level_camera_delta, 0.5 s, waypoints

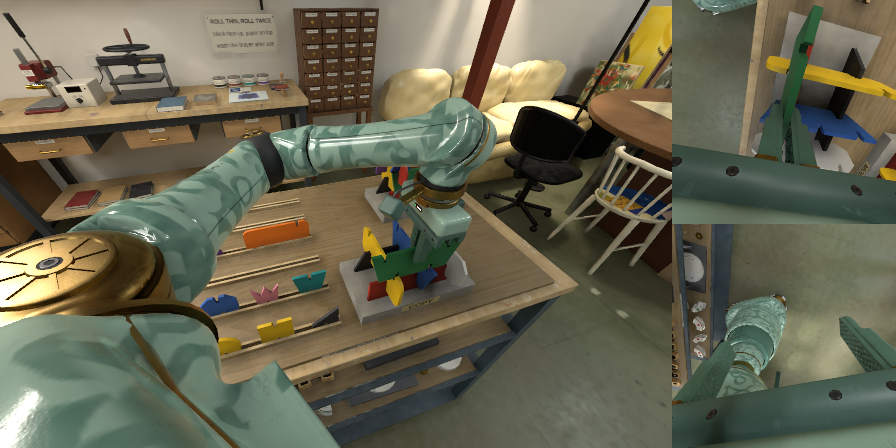R 413 230 -88, 0 100 0, 69 0 -72, 110. L 144 339 312, 0 100 0, -30 0 95, 5. Base. Head 46 41. Camera 523, 0 66 76, 100 0 0

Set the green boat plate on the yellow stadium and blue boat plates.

R500500500 L500512500500500500495 B500500500
